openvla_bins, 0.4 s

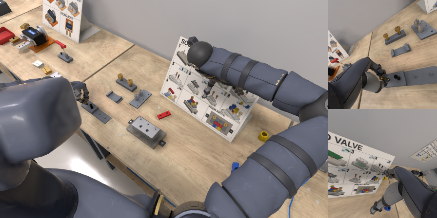R 199 -61 729, 3 61 80, 96 -24 15, 96, tips 15 -12 123, 21 106 124, 4 106 125, -13 107 122, -28 104 102. L -380 -44 988, 3 61 79, -31 76 -57, 4, tips 16 -35 124, 23 -53 125, 6 -56 126, -9 -41 60, -21 -40 54. Base. Camera 799, -3 -61 -79

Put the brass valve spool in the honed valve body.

128 128 128 128 128 128 255 128 128 128 128 128 128 128 128 128 128 128 128 128 128 128 158 128 83 129 141 148 0 128 127 127 128 128 128 128 129 128 128 126 126 128 127 127 128 128 128
